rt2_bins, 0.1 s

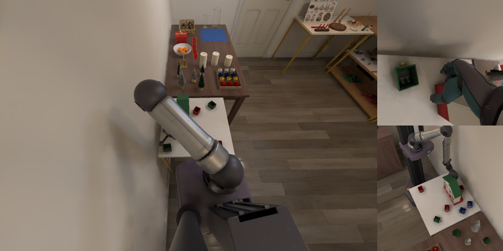R 427 198 76, 0 -24 -97, 77 62 -16, 46, tips 15 6 125, 15 88 125, 7 44 74, -10 40 66, -21 39 59. Base. Camera 7 144 935, 49 -9 -87, -19 -98 0

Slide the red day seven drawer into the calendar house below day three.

0 143 131 127 125 128 138 133 128 128 128 128 128 128 128 128 128 128 128 128 128 128 128 128 128 128
